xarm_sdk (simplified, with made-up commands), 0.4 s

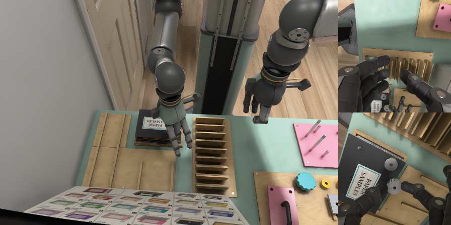R 391 -117 99, 1 0 -100, 73 69 1, 20, tips 0 -20 145, 23 80 144, 0 17 146, -23 89 140. L 353 119 217, 1 0 -100, 98 20 1, 15, tips 0 17 145, 23 -16 147, 0 -15 147, -23 -16 147. Base. Camera 793 0 783, -55 -17 -82, -26 96 -2
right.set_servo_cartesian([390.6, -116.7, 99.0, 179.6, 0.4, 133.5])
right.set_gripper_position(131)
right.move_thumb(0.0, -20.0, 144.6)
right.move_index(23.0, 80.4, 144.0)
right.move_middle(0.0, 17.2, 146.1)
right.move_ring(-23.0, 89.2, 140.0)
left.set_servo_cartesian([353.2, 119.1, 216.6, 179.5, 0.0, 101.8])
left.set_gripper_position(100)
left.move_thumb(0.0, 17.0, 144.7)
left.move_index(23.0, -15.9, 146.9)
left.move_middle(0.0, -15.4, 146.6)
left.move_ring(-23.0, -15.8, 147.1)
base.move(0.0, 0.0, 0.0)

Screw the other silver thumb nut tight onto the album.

right.set_servo_cartesian([339.5, -114.2, 102.8, 179.9, 0.1, 180.5])
right.set_gripper_position(32)
right.move_thumb(0.0, -13.3, 142.3)
right.move_index(23.0, 77.8, 145.2)
right.move_middle(0.0, 5.2, 142.0)
right.move_ring(-23.0, 89.9, 139.6)
left.set_servo_cartesian([353.4, 119.0, 216.6, 179.4, 0.0, 101.8])
left.set_gripper_position(99)
left.move_thumb(0.0, 16.9, 144.7)
left.move_middle(0.0, -15.9, 146.5)
left.move_ring(-23.0, -15.9, 147.0)
base.move(-0.1, -0.1, 0.0)
